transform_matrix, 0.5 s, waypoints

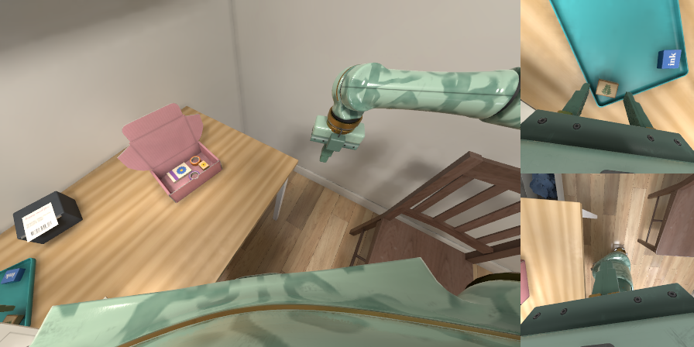R 428 -227 211, 1 0 -100, -39 -92 0, 0. L 129 639 51, 3 20 -98, 99 -15 0, 62. Base. Head -6 57. Camera 135 -8 603, 55 -6 -83, -11 -99 0
right matrix: 0.921 -0.389 0.007 0.428 -0.389 -0.921 -0.001 -0.227 0.007 -0.002 -1.000 0.211; gripper: 0.000
left matrix: 0.148 0.988 0.034 0.129 0.967 -0.152 0.203 0.639 0.206 0.003 -0.978 0.051; gripper: 0.062
base: 0.000 0.000 0.000
head: -0.113 0.987

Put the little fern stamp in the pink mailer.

left matrix: 0.149 0.988 0.035 0.128 0.967 -0.153 0.205 0.641 0.208 0.003 -0.978 0.029
